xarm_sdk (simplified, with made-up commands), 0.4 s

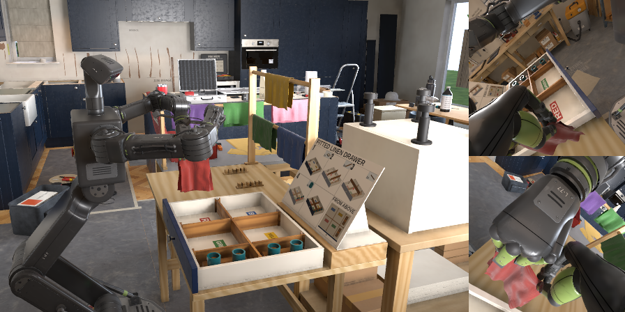R 427 -54 243, 1 2 -100, 7 100 2, 0, tips 16 31 124, 23 45 124, 6 46 125, -10 43 56, -22 42 51. L 335 -48 242, -1 -2 -100, 6 100 -2, 0, tips 15 -33 124, 23 -45 124, 6 -45 124, -10 -43 56, -22 -42 51. Base. Camera -66 -1606 717, 36 89 -28, 93 -37 0
right.set_servo_cartesian([426.7, -54.3, 243.1, 178.9, 0.4, 176.2])
right.set_gripper_position(0)
right.move_thumb(15.8, 31.1, 123.8)
right.move_index(23.2, 45.2, 124.0)
right.move_middle(6.3, 45.6, 124.7)
right.move_ring(-10.2, 43.1, 55.9)
right.move_little(-21.9, 41.7, 50.6)
left.set_servo_cartesian([335.4, -48.1, 242.2, -178.7, -0.3, 176.5])
left.set_gripper_position(0)
left.move_thumb(15.2, -32.9, 123.8)
left.move_index(23.2, -45.2, 124.0)
left.move_middle(6.1, -44.6, 124.4)
left.move_ring(-10.1, -43.1, 55.8)
left.move_little(-21.8, -41.8, 50.7)
base.move(0.0, 0.0, 0.0)

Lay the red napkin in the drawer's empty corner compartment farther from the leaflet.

right.set_servo_cartesian([426.9, -56.0, 242.8, 178.9, 0.4, 176.2])
right.move_thumb(19.3, 63.2, 110.2)
right.move_index(18.1, 31.7, 116.8)
right.move_middle(4.4, 31.9, 115.8)
right.move_ring(-10.3, 43.3, 55.7)
right.move_little(-21.5, 41.7, 50.5)
left.set_servo_cartesian([335.4, -49.5, 242.0, -178.7, -0.4, 176.5])
left.move_thumb(19.2, -65.0, 109.5)
left.move_index(17.5, -30.7, 116.7)
left.move_middle(4.0, -31.6, 115.6)
left.move_ring(-10.2, -43.4, 55.6)
left.move_little(-21.5, -41.8, 50.7)
base.move(-15.9, -81.6, -0.1)
